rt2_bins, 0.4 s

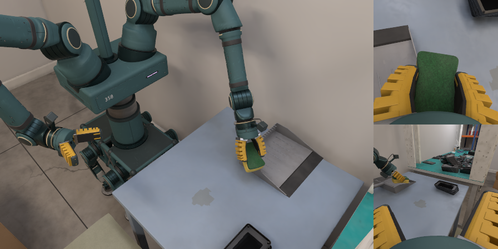R 415 -321 261, 88 47 -7, 48 -86 18, 87. L 703 91 100, 55 -31 -77, -42 -90 6, 46. Camera 1014 -491 854, -54 49 -69, 70 71 -4

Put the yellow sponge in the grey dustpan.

0 128 128 128 128 128 128 1 147 166 123 144 151 178 130
